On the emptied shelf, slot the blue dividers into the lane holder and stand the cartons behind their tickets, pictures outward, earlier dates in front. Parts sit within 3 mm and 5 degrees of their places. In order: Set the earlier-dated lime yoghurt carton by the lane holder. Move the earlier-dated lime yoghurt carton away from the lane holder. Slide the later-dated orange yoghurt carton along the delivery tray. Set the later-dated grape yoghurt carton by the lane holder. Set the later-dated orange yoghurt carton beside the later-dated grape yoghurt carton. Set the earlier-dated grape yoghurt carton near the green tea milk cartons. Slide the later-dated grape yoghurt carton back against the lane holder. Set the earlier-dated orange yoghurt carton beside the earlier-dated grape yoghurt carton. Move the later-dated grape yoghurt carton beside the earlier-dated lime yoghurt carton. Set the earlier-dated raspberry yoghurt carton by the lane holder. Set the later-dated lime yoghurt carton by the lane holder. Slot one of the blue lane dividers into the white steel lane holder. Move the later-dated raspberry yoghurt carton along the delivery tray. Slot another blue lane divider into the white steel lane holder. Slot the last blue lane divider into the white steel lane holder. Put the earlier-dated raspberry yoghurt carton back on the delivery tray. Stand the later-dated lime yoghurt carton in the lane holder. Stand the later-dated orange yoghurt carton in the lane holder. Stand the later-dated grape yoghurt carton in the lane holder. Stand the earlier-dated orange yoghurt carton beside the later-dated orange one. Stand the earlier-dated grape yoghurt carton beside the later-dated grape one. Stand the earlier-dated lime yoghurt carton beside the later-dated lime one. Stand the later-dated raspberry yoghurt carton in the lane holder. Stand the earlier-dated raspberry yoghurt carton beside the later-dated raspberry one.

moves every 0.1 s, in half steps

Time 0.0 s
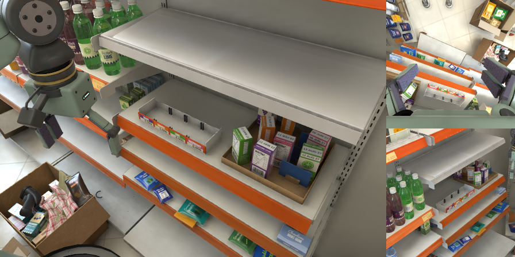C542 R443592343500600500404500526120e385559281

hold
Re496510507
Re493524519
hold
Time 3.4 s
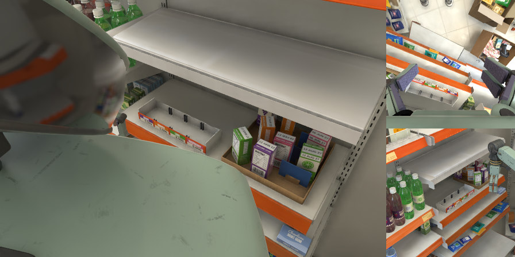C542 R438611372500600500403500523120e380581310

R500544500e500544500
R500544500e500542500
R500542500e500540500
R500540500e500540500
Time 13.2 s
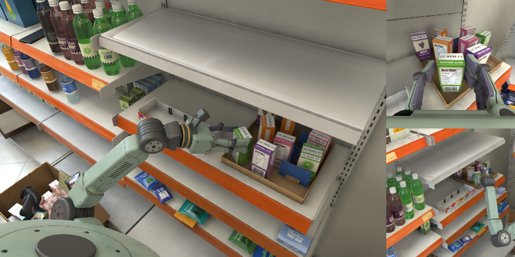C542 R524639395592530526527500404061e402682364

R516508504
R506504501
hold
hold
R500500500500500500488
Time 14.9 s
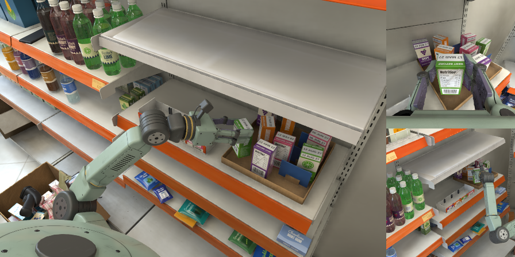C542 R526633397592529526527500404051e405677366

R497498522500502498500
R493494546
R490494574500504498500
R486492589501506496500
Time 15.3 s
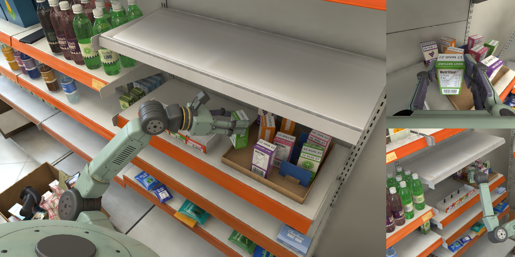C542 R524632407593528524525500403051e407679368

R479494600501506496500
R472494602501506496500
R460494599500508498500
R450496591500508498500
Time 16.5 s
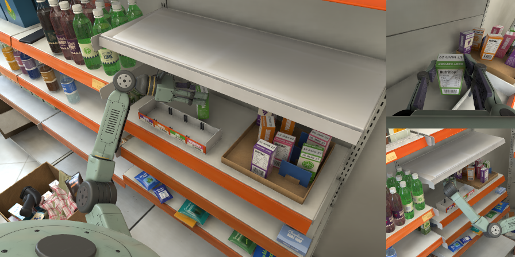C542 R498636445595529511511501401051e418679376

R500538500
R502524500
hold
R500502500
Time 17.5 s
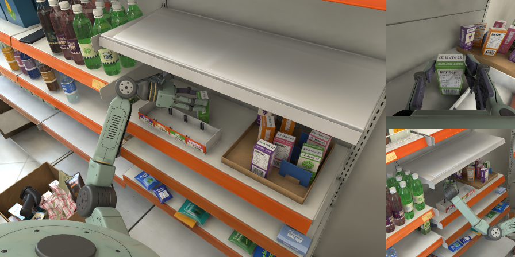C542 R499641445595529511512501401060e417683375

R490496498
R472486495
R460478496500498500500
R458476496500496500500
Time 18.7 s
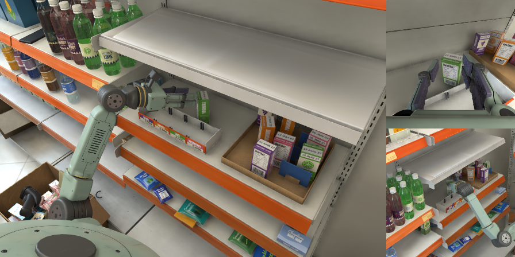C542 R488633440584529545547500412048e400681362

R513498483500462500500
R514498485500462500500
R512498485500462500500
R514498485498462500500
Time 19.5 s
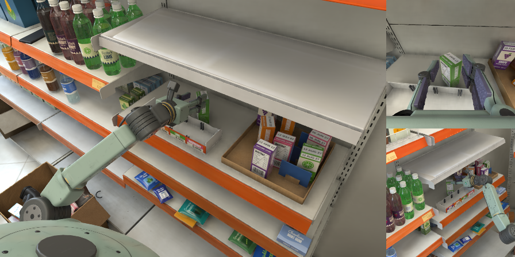C542 R494633434549529582586501449048e394663353

R517500488500460500500
R517502490500462500500
R517502490500460500500
R517504492498460500500e555440528
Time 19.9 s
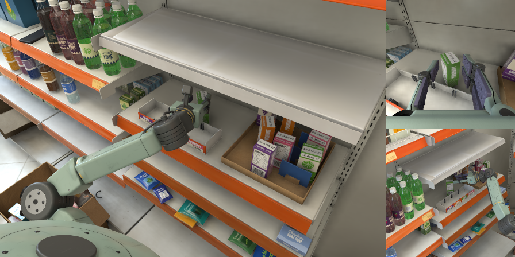C542 R498633432524529592597501474048e401649355

R516504494500462498500e562460540
R515506500500462500500e569468544
R514508503500466500500
R511508507500474500500
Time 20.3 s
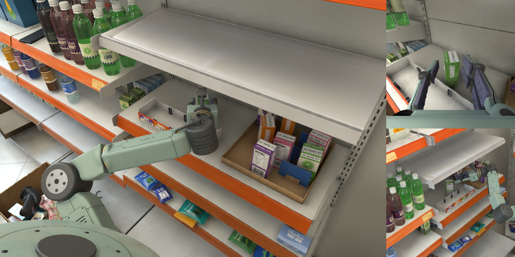C542 R501634431500529596600500500048e414641363

R505508505500484500500
R503504505
hold
R500500500
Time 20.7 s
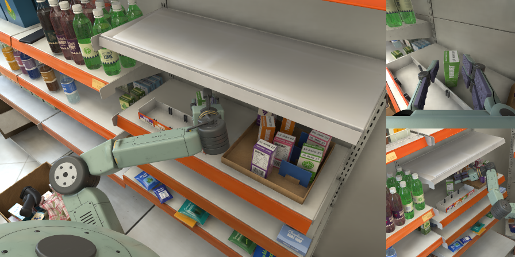C542 R502635432493529596600500507048e418638364

hold
hold
R501502502500496500500
R504506507500492500500
R503514521
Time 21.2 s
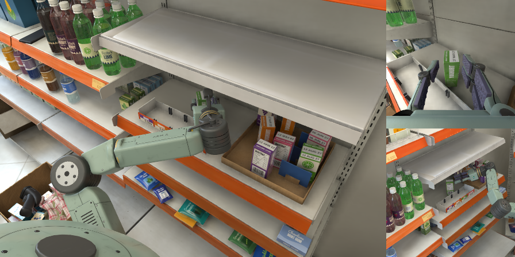C542 R502636433491529595600500510048e420638365

R499520535e507526520
R496524542e505546530
R496522540500500500500e504540524
R497516530
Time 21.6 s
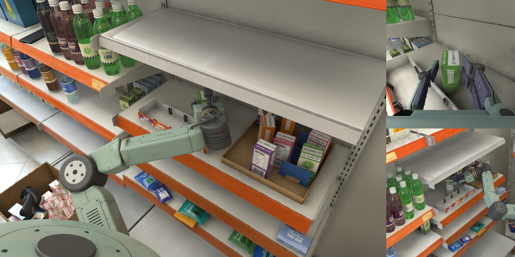C542 R501640440490529595599500511048e421644369

R498510518
hold
R499500504
hold
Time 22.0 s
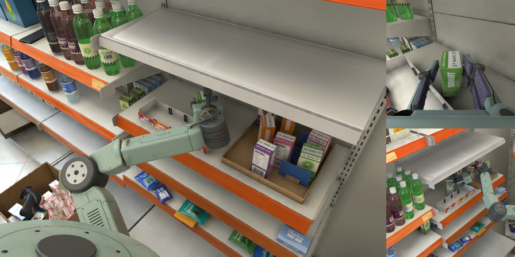C542 R501641443490529595599500511048e421645369

R500500500500500500487
hold
hold
hold
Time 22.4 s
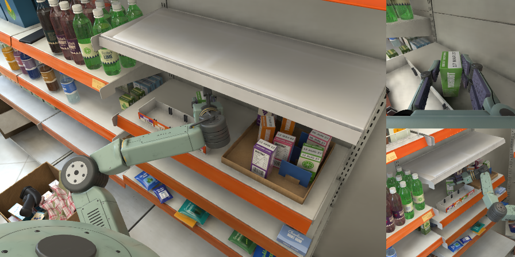C542 R501641443490529595599500511038e421645369

hold
hold
R500494500
R500486500500502500500
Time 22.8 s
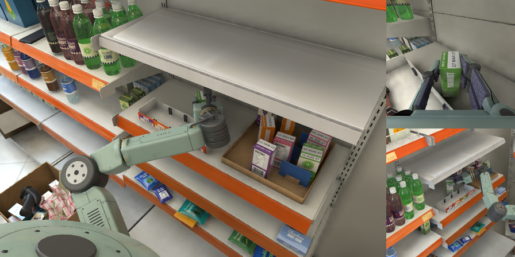C542 R501641443490529595599500511037e421645369

R502478500500508500500
R501480502500516500500
R500484506500524500500
R499488506500530500500
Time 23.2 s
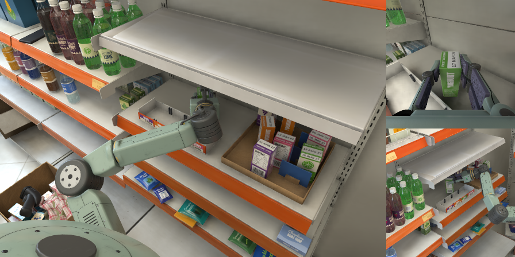C542 R501637444502529596600500498037e417647368

R499488504500534500500
R499490504502536500500
R499492504502538499500
R499494504500538498500
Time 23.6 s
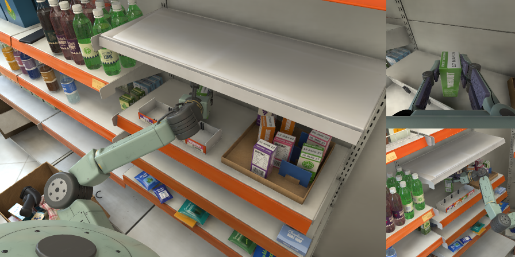C542 R501635444526529592596500473037e408655365

R497494503500536500500
R498492501502534500500
R498494501502530500500
R500496502500522500500
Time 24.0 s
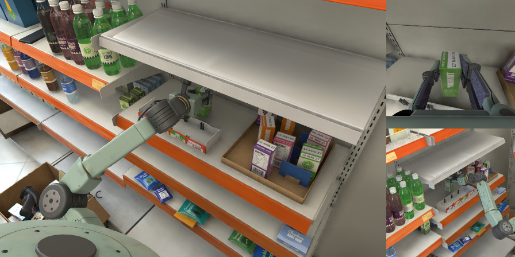C542 R501634445546529584587500452037e403664362

R500496502500514500500
hold
hold
hold
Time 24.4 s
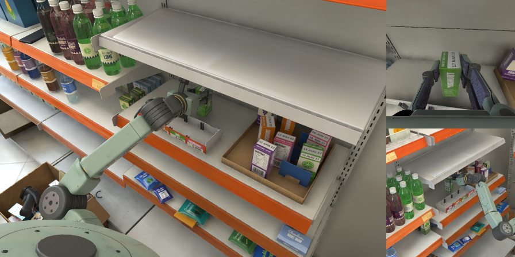C542 R501634445550529582585500448037e402666362

R500500500500508498500
R498498500500516498500
R495496503500526500500
R498494501502532500500
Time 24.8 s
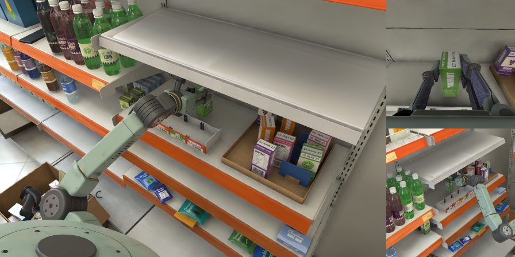C542 R500634445560529574578500437037e401669362

R498494501502538499500
R498494501500538498500
R498492501500538500500
R498494501502538500500
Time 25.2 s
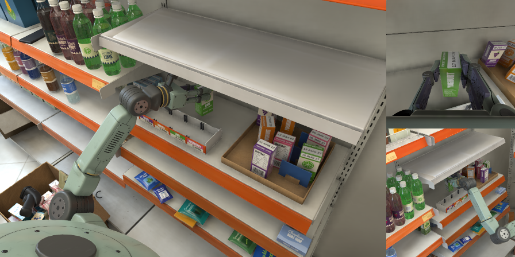C542 R500632445578528555558500418037e403676365

R498494500502538499500
R496494501500538498500
R496492499500538500500
R494492499502538500500
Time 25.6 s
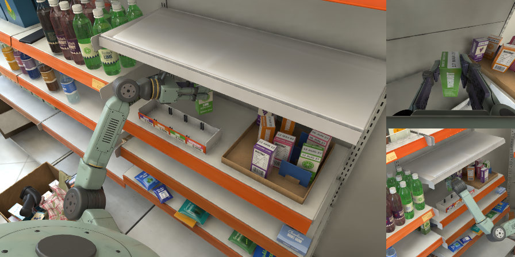C542 R499631445591528532533500406037e410679371

R494494499501536502500
R494498499500532502500
R497508497500524502500
R499522498500514500500
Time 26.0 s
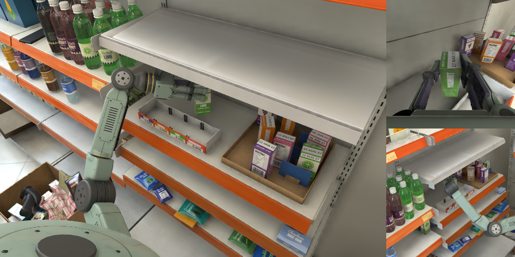C542 R498632445595529513513500401037e417676375

R499538498500506500500
R500548498
R500540500
R500524500
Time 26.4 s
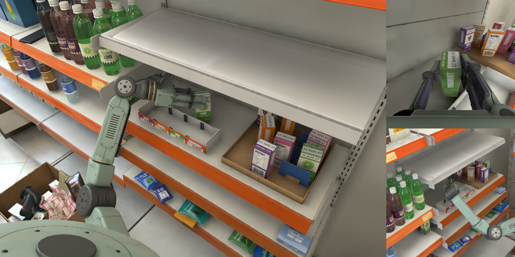C542 R498640445595529511512500401037e417683375

R498510500
hold
hold
hold
R500500500500500500508
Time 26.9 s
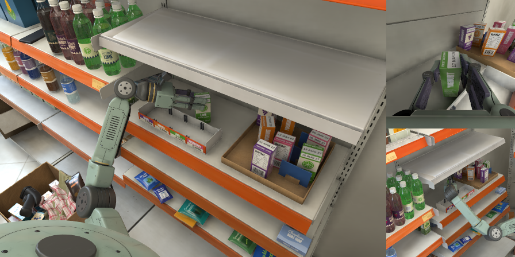C542 R498641445595529511512500401037e416684375

hold
hold
hold
R490496499
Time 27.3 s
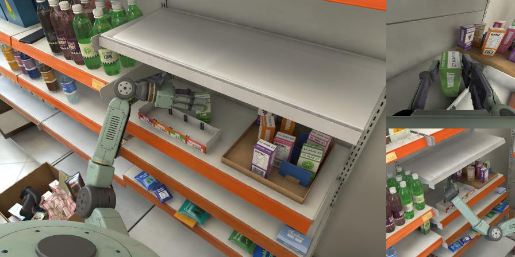C542 R498641445595529511512500401045e416684375

R472486497
R456476495
R454474493500498502500
R461478492500492502517
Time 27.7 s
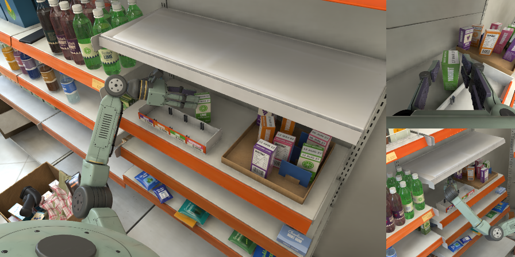C542 R491637444595529512512500401045e414681373

R469482490500486500500
R480486491500478500500
R490488489500470500500
R499490487500464500500
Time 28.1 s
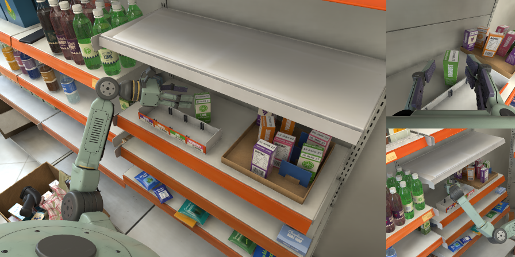C542 R486634442592529526527500404062e407681368

R506492485500462500500
R510496486500462500500
R512496486500462500500
R514498487500462500500
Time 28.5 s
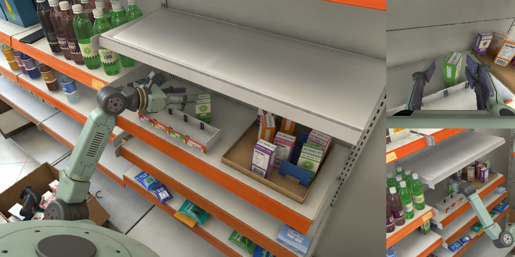C542 R488633439582530550552500415062e398680360

R516498487500462500500
R516500487500460500500
R516500487500460500500
R517500488500462500500
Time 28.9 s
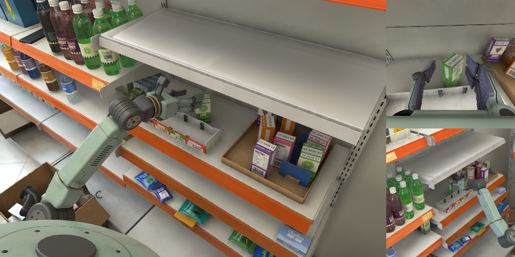C542 R491633437565530570574500432062e393671353

R517502488500462500500
R517502490500462498500
R517500488500460498500
R517502490498460500500
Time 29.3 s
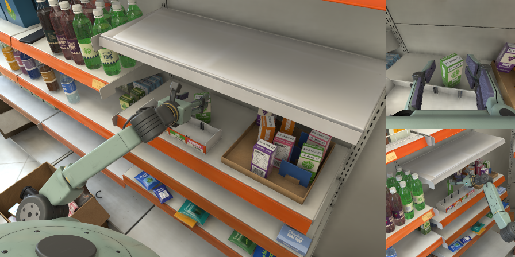C542 R495633434544529585589500454062e394659352

R519502490498460500500
R518504492500460500500
R517504492500462500500e555440526
R516504494500462500500e564458541
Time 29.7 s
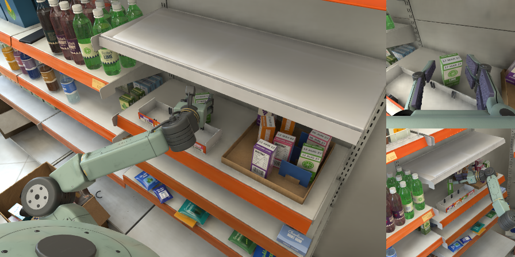C542 R498634432518529594598500481062e404645356

R515506500500462500500e572476551
R514508503500466500500e570486549
R511508505500474500500e557492537
R507506506500484500500e537496524
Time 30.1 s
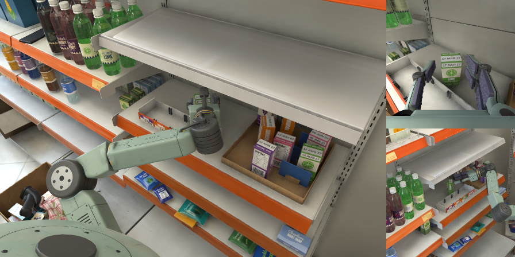C542 R501635433496529596600500504062e416642365

R503504503500492500500e517500513
hold
hold
hold
R501502502500496502500
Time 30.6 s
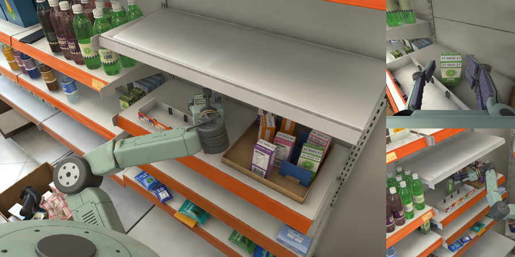C542 R501635433493529596600500507062e419642366

R502506507500492500500
R501512519500494500500
R498520532498496500500
R496522540
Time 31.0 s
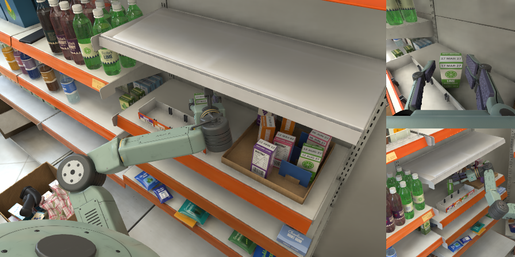C542 R501638437489529595599500512062e421641368

R497520538500500500500
R498516526
R498510516
R498504508
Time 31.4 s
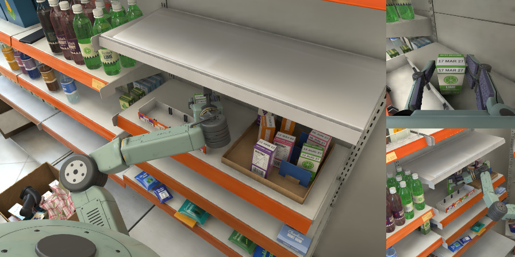C542 R501641443489529595599500512062e421644369

hold
hold
R500500500500500500487
hold
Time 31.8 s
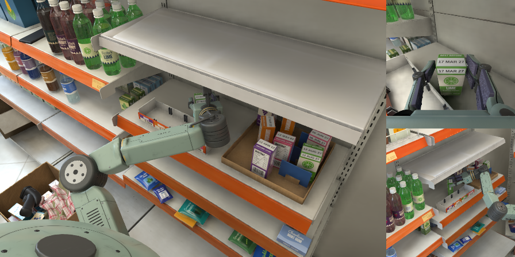C542 R501641443489529595599500512060e421644369

hold
hold
hold
hold
R500496500
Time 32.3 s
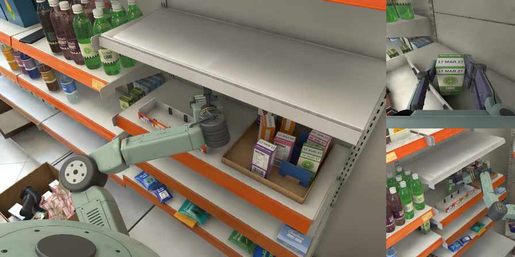C542 R501641443489529595599500512051e421644369

R500480500
R500460500
R500448502
R497452503502502500500
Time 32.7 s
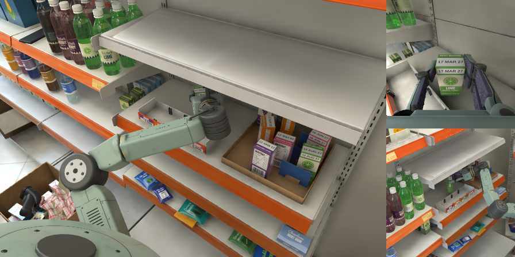C542 R500634444489529595599500512051e422641368

R498470501
hold
R500498500
hold
R497500503500502500500
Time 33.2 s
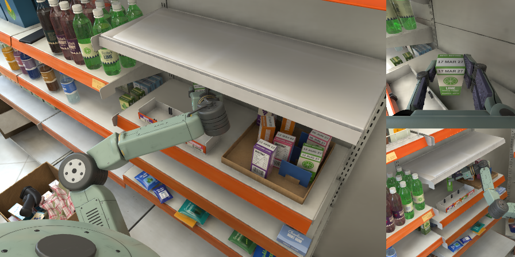C542 R500631444490529595599500511051e422640368

R487502517500508500500
R473504534500516500500
R455508557500526500500
R441508570500534500500
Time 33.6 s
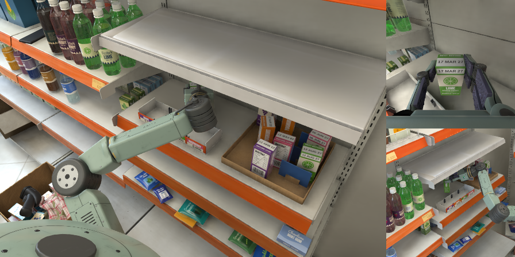C542 R495632450500529596600500500051e415646366

R435510578500538498500
R432510582500540498500
R434508580502540500500
R432508580502540500500
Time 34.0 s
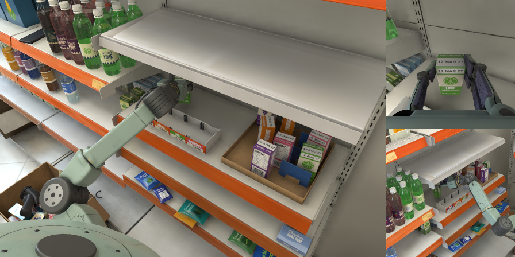C542 R482634467525530592596500473051e404660363

R435508578502540500500
R430510579502540499500
R438510575500538498500
R444512566500532500500
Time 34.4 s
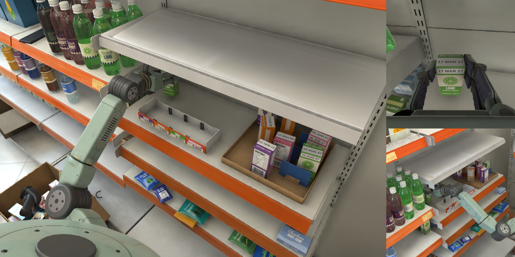C542 R468637483550529581585499448051e405669366

R462516546502522500500
R477518527502514500500
R488516514
R497512505
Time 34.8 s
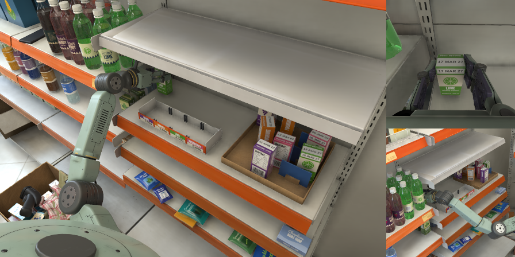C542 R463640490560529575578499438051e410672370

hold
hold
hold
R500502500500500500509
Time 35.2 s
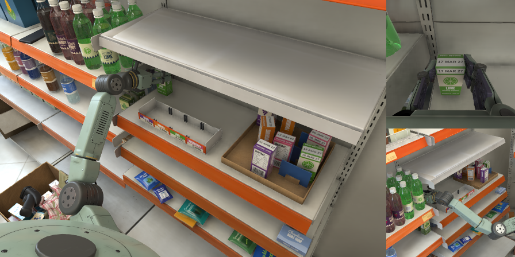C542 R463641490559529575579500438051e410672370

hold
hold
hold
hold
hold
